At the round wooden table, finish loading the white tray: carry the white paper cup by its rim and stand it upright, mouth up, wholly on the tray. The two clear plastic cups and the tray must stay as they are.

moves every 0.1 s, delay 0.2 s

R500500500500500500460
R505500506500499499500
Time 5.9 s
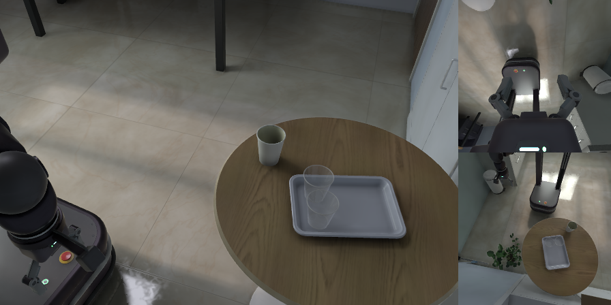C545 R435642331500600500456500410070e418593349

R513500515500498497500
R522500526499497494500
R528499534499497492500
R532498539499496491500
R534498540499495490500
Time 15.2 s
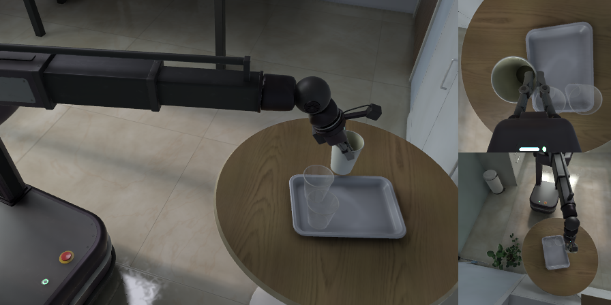C545 R568667414554584500490507401004e517626418

R511500477
R505500489
hold
hold
hold
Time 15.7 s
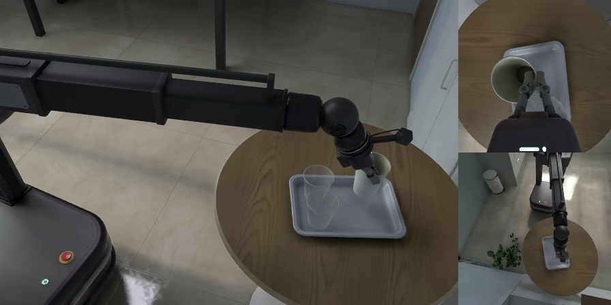C545 R576667398554584498487507401004e525626404

hold
R500505500e500506500
R500514500e500514500
R500521500e500521500
R500523500e500522500
R500520500e500520500
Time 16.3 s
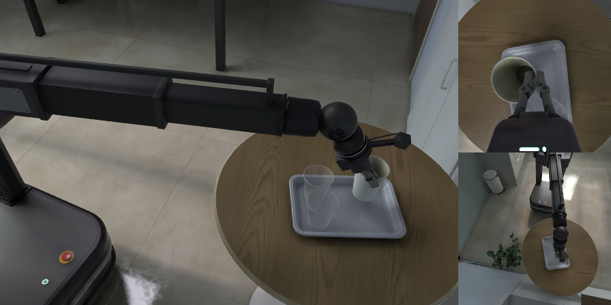C545 R576671398554584498487507401004e525629404

R500513500e500514500
R500505500
hold
hold
hold
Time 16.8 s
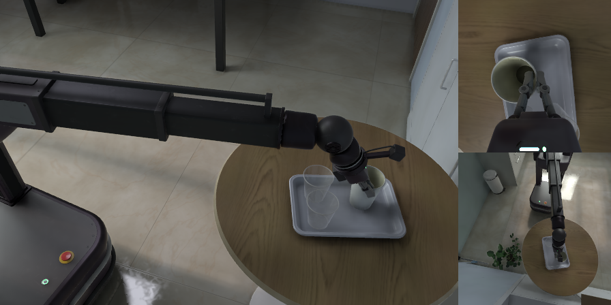C545 R576678398555584498487507401004e525637404

R500501500500500500524
hold
hold
hold
hold
hold
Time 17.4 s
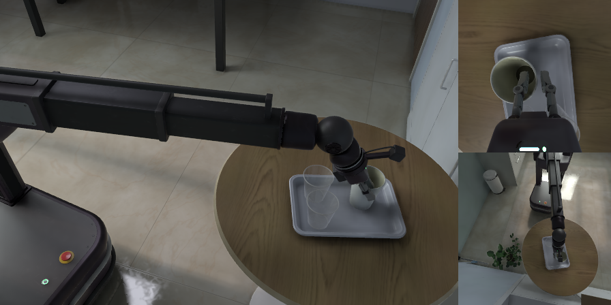C545 R576678398555584498487507401026e525637404

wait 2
R500498500
R500492500e501492500
R500485500e501485500
R500477500e499480501
R500472500e498478501
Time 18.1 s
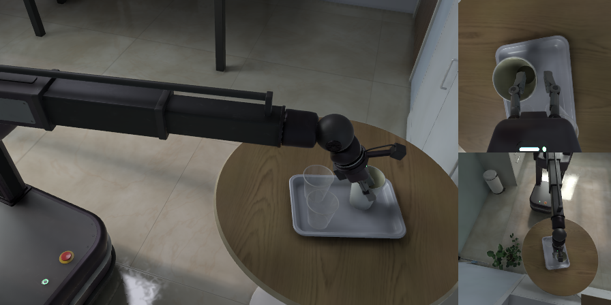C545 R576677398554584498487507401030e525636404

R500471500e498478501
R500472500e499478500
R500473500e500478500
R500474499e500478500
R500477499e502478500
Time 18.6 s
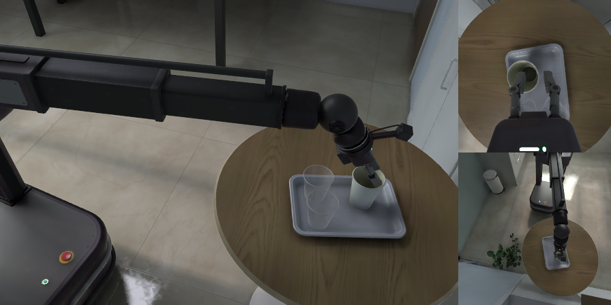C545 R576663398556583498487507401030e524624404

R500484500e503482500
hold
hold
hold
hold
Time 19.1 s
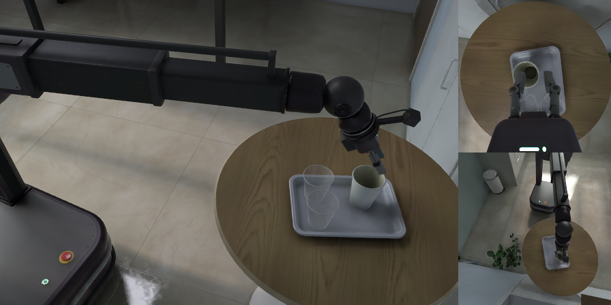C545 R576656398554584498487507401030e525615404

hold
hold
hold
hold
hold
